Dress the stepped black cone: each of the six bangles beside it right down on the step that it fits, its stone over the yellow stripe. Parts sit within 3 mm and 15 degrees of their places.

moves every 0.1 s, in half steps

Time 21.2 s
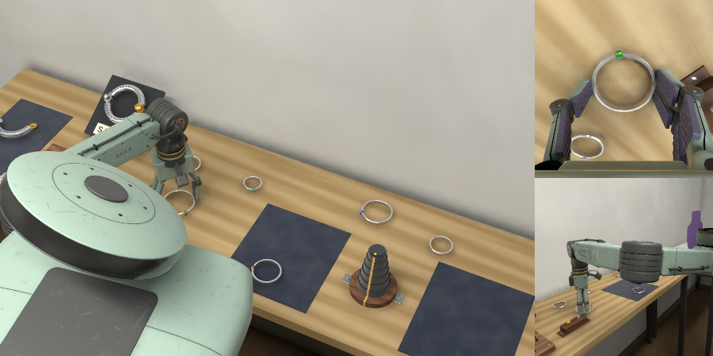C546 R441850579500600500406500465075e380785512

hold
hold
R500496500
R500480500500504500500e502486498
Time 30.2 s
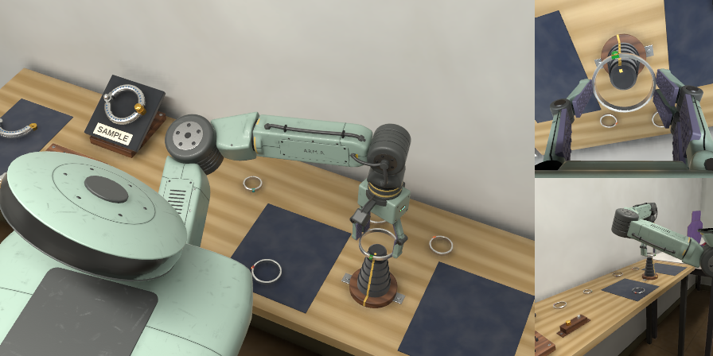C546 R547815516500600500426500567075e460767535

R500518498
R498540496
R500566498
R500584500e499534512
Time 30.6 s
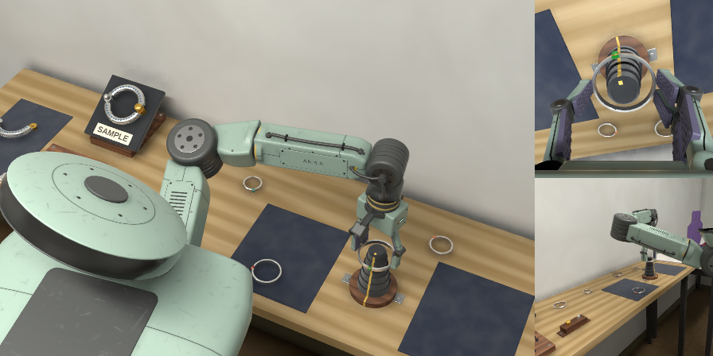C546 R547826516500600500426500567075e459771537

R500586500e501532510
R498572500e501528508
R500556500500500500500
R500538500
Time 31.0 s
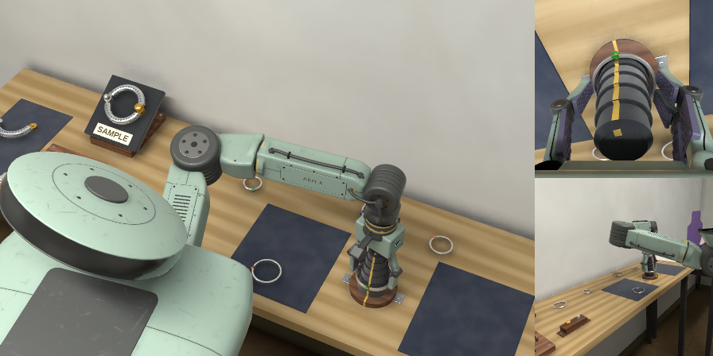C546 R547840516500600500426500567075e460777539

R500526500
R500520500
hold
hold
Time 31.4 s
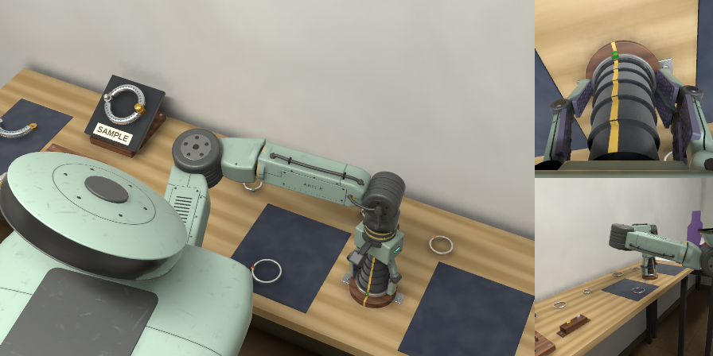C546 R547844516500600500426500567075e460780539

hold
R500500500500500500511
hold
hold
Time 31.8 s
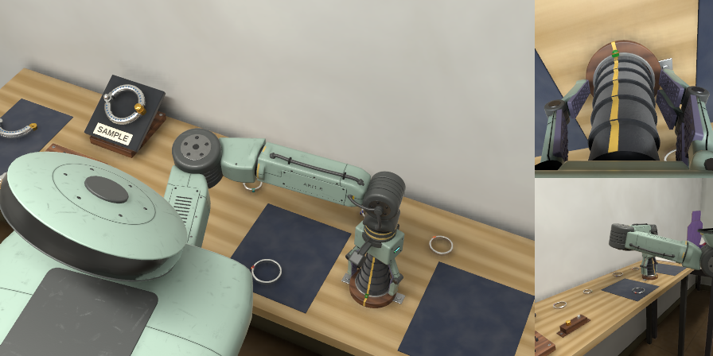C546 R547844516500600500426500567086e460780539

hold
hold
hold
R500482500500504500500
R500460500500510500500
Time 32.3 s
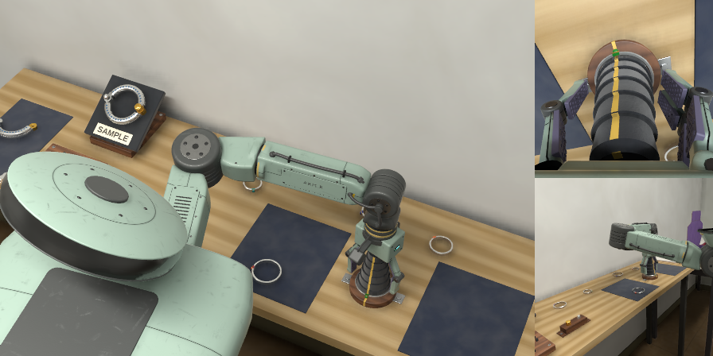C546 R547842516500600500428500569086e460780539

R498434500500516500500e497470492
R500412500500522500500e499460488
R500400500500524500500e503458486
R500404504500524500500e505464488
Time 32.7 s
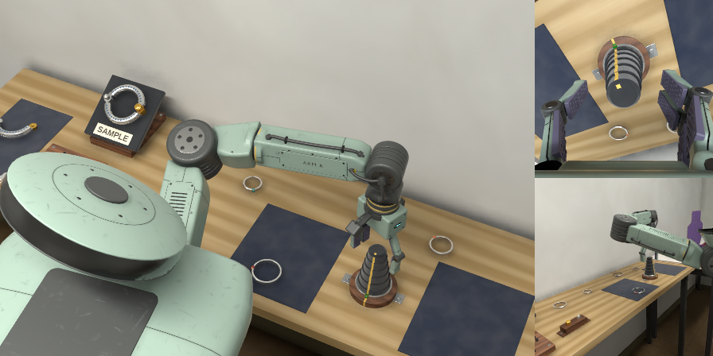C546 R547822516500600500440500580086e459772537

R505424532500524500500e505478492
R509450561500522502500e508492495
R513480587500522502500e508508501
R514506597500522500500e508518505
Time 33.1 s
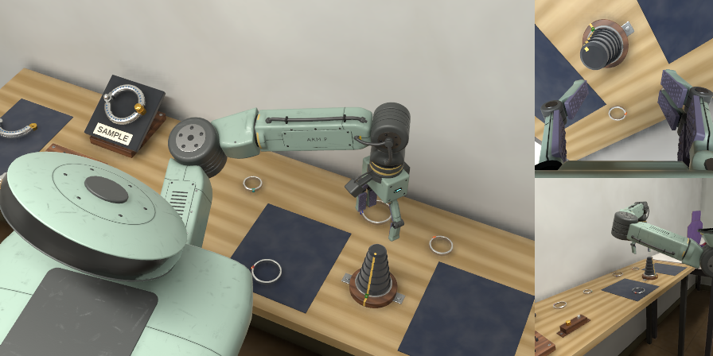C546 R549813530500600500455500589086e461770536

R514528595500522500500
R514544591502524500500
R513560587502524500500
R511566581502522500500e515540509
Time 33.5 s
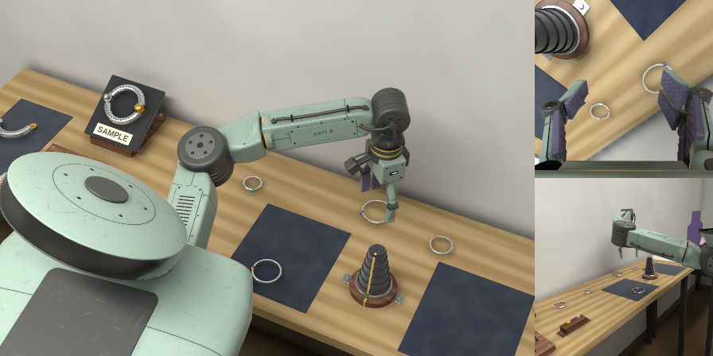C546 R552821548500600499469501595086e464778538

R510570575502522500500e510536505
R512572571502524498500e516536505
R509570565502524498500
R508562553502522500500
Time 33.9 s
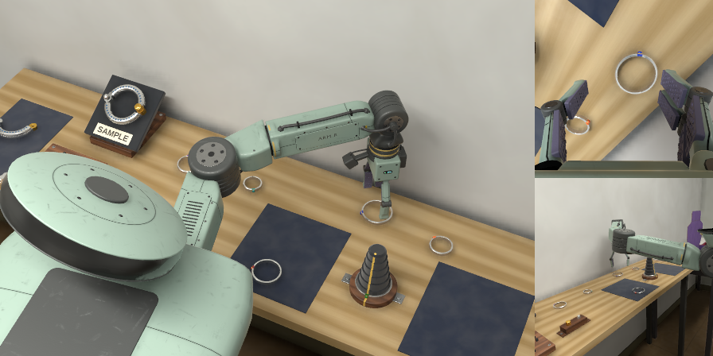C546 R554838565500600499489501599086e467786539

R505548538502518500500
R504532520502514500500
R503516508502508500500
hold
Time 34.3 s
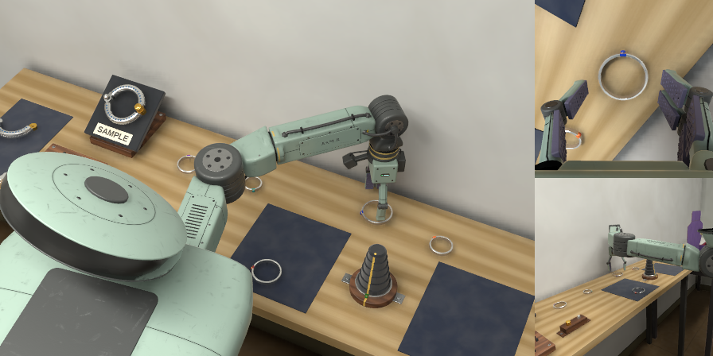C546 R554843569500600499497501600086e470790539

hold
hold
R500514500
R500530500
R500534500
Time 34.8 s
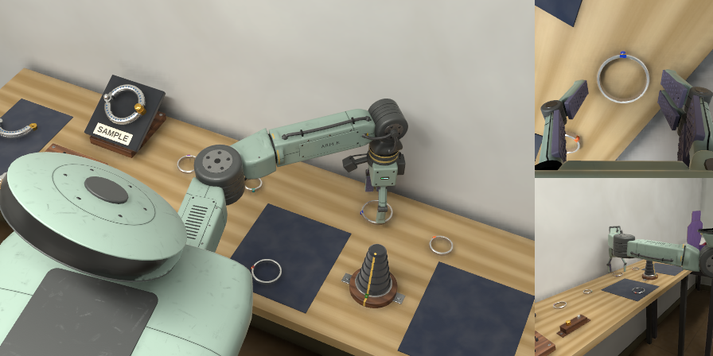C546 R554846569500600500497500600086e469792539

R502526498
R502514498
R500504500
Re496492500
